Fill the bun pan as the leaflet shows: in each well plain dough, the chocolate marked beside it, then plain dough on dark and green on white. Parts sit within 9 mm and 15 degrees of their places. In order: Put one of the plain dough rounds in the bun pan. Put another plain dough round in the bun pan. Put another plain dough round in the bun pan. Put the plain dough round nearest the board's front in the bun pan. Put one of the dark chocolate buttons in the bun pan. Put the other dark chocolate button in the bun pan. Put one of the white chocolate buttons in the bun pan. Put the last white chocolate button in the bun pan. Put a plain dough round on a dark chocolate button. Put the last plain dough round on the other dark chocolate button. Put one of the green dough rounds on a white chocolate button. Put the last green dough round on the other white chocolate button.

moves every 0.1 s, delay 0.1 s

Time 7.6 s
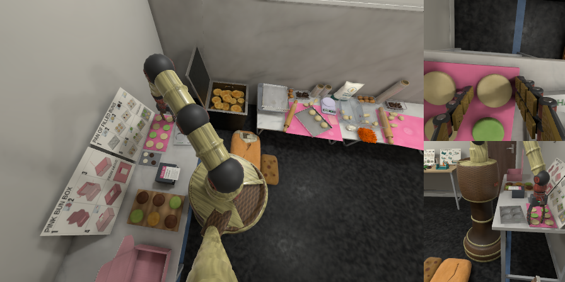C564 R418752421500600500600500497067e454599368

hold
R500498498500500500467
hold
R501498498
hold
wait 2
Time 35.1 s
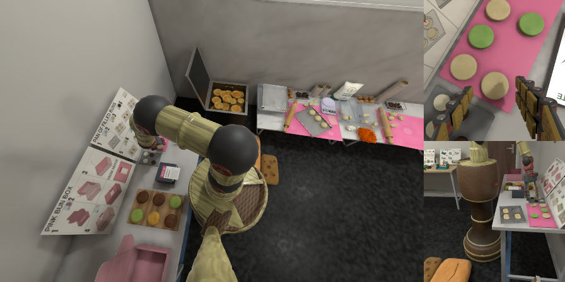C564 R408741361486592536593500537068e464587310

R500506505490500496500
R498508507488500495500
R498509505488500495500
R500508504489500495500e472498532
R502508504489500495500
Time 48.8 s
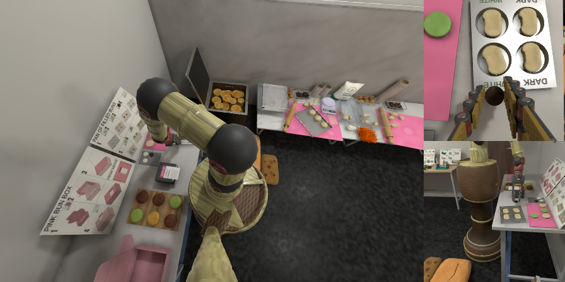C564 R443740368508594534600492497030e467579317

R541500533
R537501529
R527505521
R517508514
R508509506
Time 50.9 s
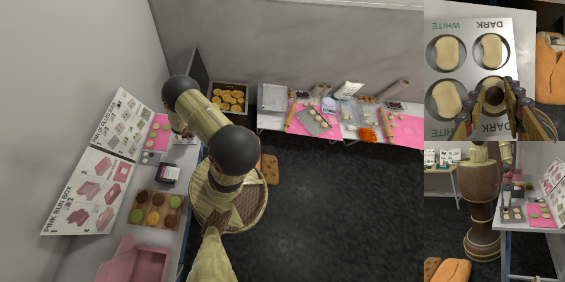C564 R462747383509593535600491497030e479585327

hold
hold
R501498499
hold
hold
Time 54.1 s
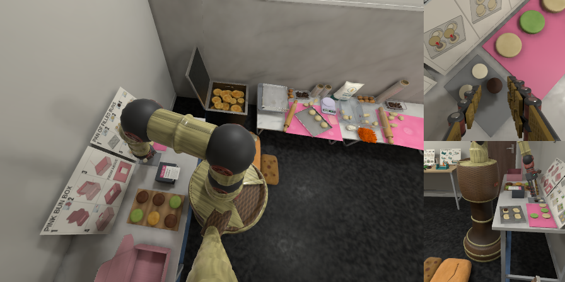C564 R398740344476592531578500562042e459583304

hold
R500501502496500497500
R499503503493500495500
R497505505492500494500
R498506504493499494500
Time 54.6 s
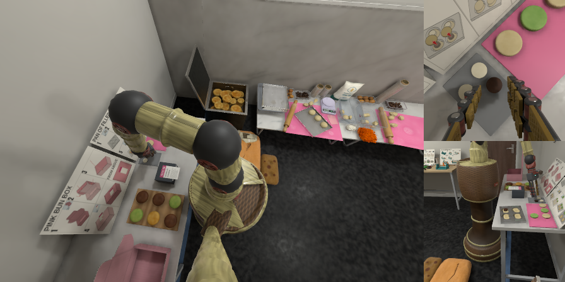C564 R397741345480595525578500562042e452581309

R499504503494500495500e470496520
R501502501495500497500
R500500501496500497500
R501502502496500496500
R498502503496500497500
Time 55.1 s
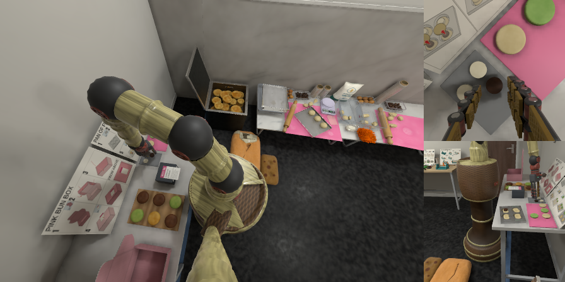C564 R396745345488598515578500563042e438579318

R500504502496500497500
R502505502496500496500
R502504502495500496500
R501505500494500496500
R499504500494500496500
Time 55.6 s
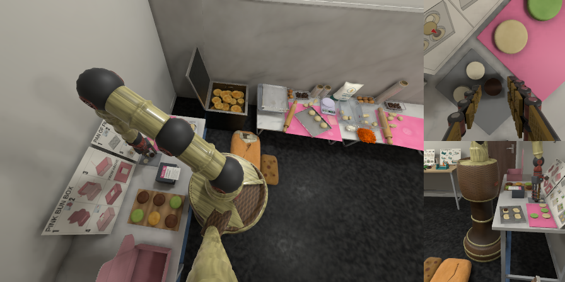C564 R397748346496600507578499562042e429579326

R499505500494500496500
R499507501496500498500
R501510501
hold
R501500500
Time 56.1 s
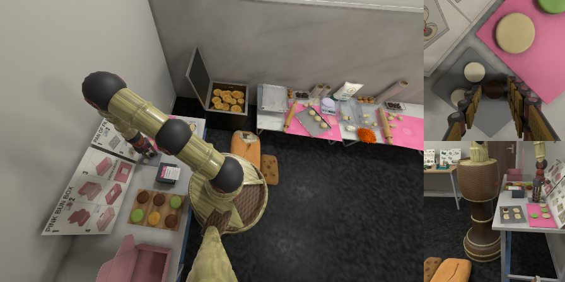C564 R396753346500600500578500562042e427584329

hold
hold
R501499500500500500483
hold
hold
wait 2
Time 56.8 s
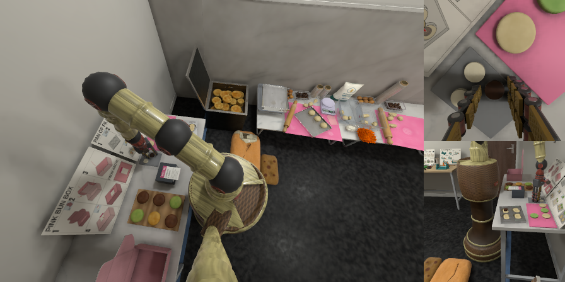C564 R396753346500600500578500562042e427585329

hold
hold
hold
R501498501500500500494
hold
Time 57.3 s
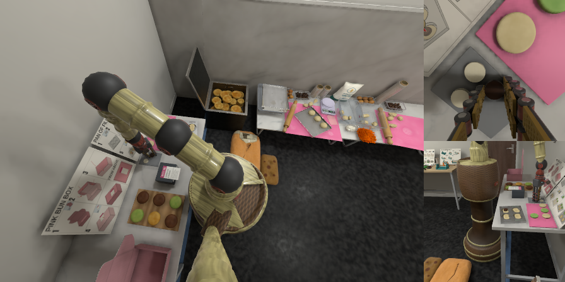C564 R396753346500600500578500562030e427585329

hold
hold
hold
hold
hold
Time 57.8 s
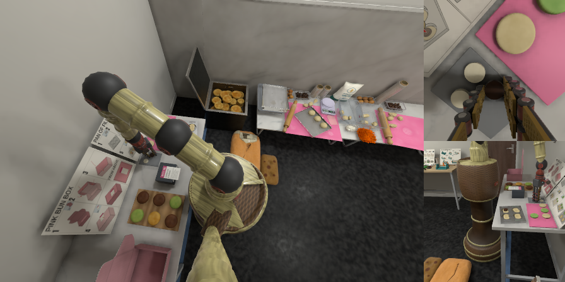C564 R396753346500600500578500562030e427585329

R502490500
R503482502
R511476509500503500500
R521476516500506500500
R531483526499508500500
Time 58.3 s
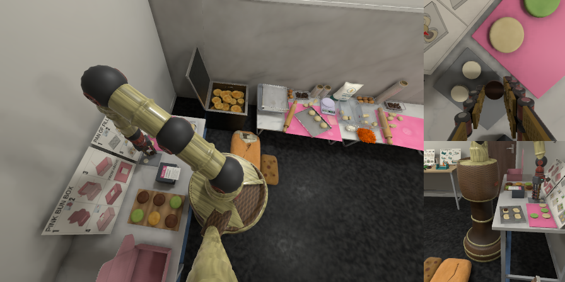C564 R399746349500600500580500560030e431580329

R538492532499509500500
R542498535500509500500
R542499535501509500500
R542498534501509499500
R542498534500509499500
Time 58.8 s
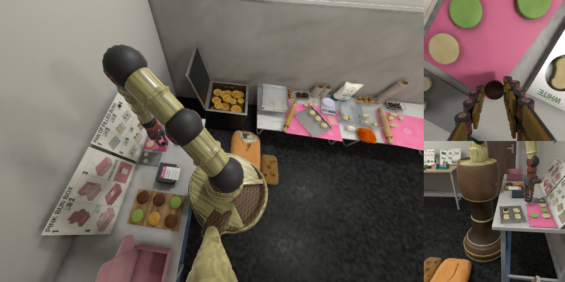C564 R418743365499600500589501547030e443574341

R542499534500509499500
R542499534501509499500
R542498534501509500500
R542498534501509500500
R542498534501509499500
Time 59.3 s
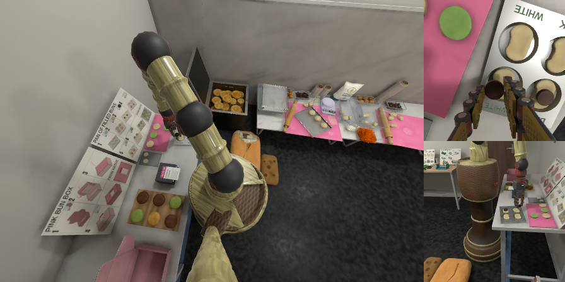C564 R440743383499600499595501531030e458574355

R541499534501508499500
R538500531500508499500
R534501527500508499500
R524505520501506499500
R515509512501504499500
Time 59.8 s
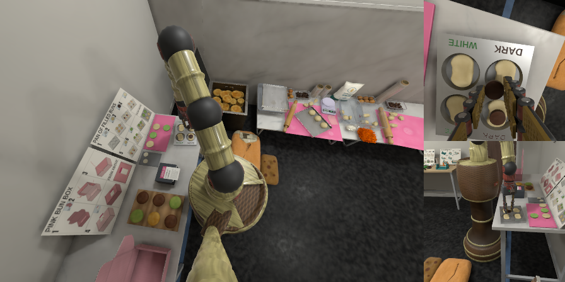C564 R460744400500600499599500517030e474576366

R507510504
R502508500
R500506499
R500505499
hold
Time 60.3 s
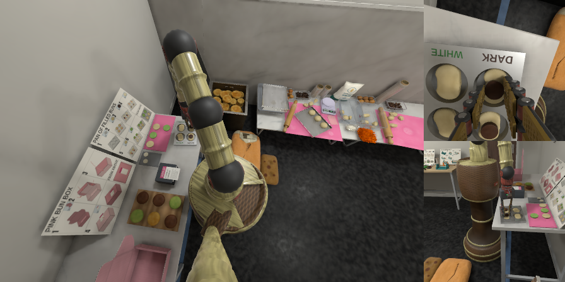C564 R462749402501600499599499514030e476581370

hold
hold
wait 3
R500498498
hold
R500498498
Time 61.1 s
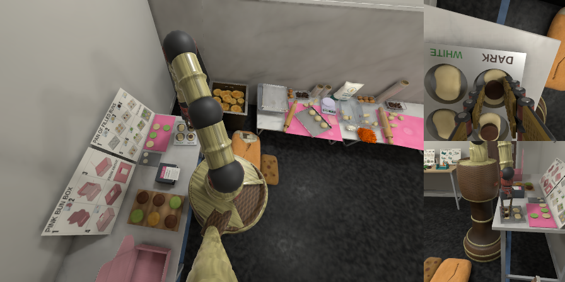C564 R462750402501600500599500514030e475581370

hold
hold
R500498499500500500512
hold
hold
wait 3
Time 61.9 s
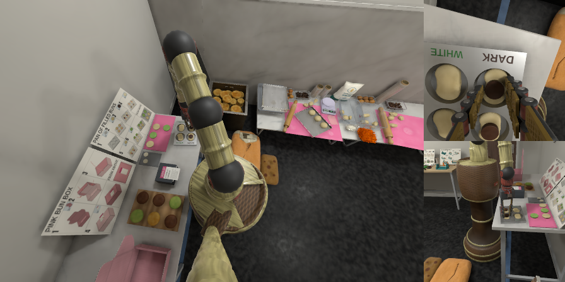C564 R462750402501600499599499514039e475581370

hold
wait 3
R500489498501500501500
R497481495502500500500
R486478488503500500500
R473482478504500500500
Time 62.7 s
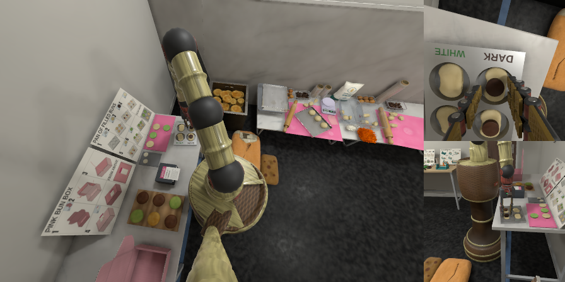C564 R462746401500600501599500514042e476578368

R462489471505500499500
R457495466506500499500
R455498465506500500500
R456499465506501500500
R457499465506501500500
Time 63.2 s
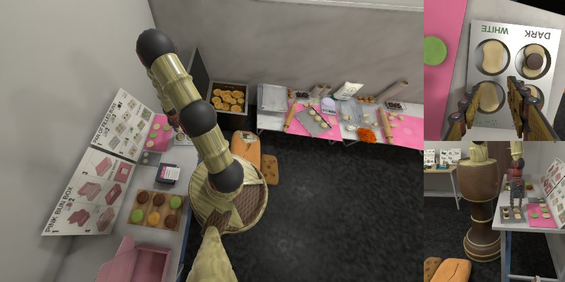C564 R442741387501599510599497514042e461572354

R457499464506500500500
R456498464506500500500
R456499464506501500500
R456499465506500501500
R456499466505500501500
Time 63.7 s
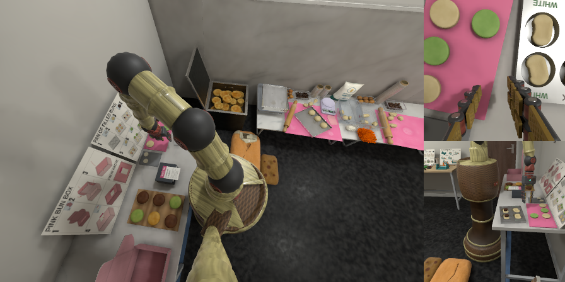C564 R419741369503598522599494513042e446575333

R457499466505500500500
R457500466505500500500
R458499467506500500500
R462499470505500500500
R469498475504500501500
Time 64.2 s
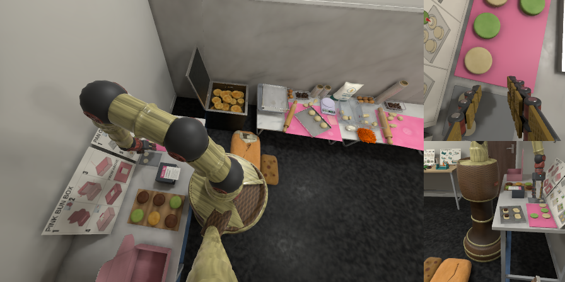C564 R395742352504595532599492512042e433580314

R477499482503500501500
R488498491
hold
hold
hold
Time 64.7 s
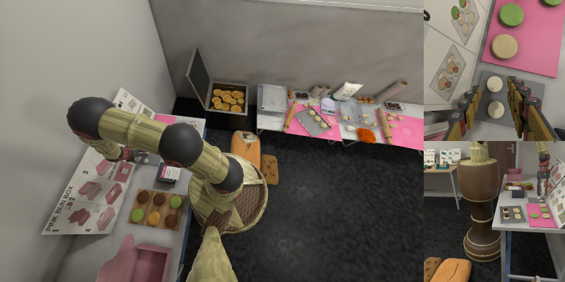C564 R385742344504593537599491512042e428583306

hold
hold
R502499500
R502499501
hold
R502498501
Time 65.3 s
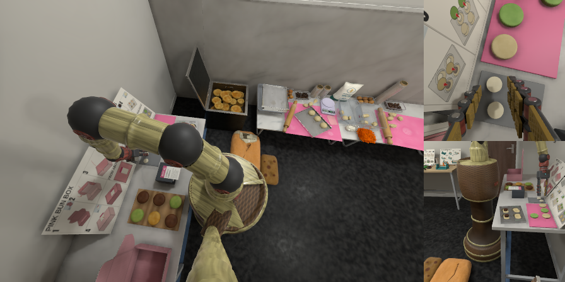C564 R385742344504593536599492512042e428583306

hold
hold
R501504507
R501510513
R502516513
R501518508
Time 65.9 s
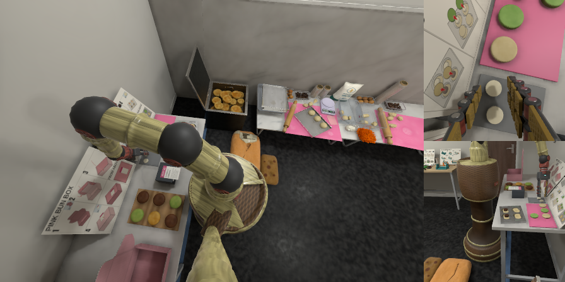C564 R385744347504593536599491512042e427586308

R502516503
R501510501
R501504500
R501500500
hold
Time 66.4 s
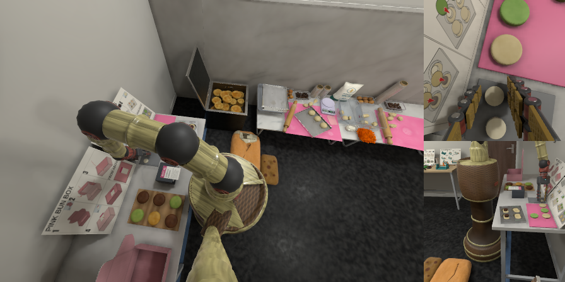C564 R385752349504593536599491512042e426592310

hold
R501498500500500500483
hold
hold
hold
hold
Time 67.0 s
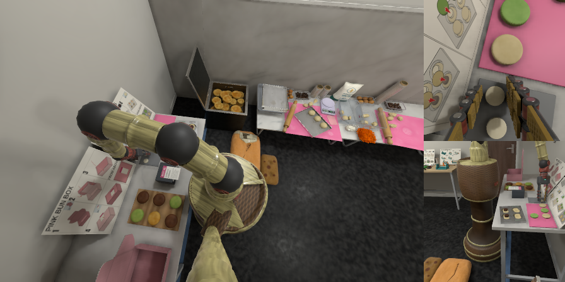C564 R385751349504593536599491512035e425592310

hold
hold
R502498501500500500494
hold
hold
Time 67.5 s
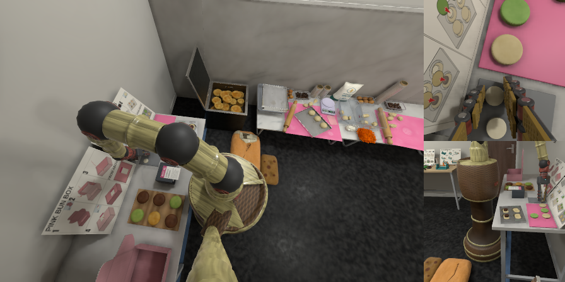C564 R385751349504593536599491512030e425592310

hold
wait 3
R502490500
R504481502
R511475510
R523477520
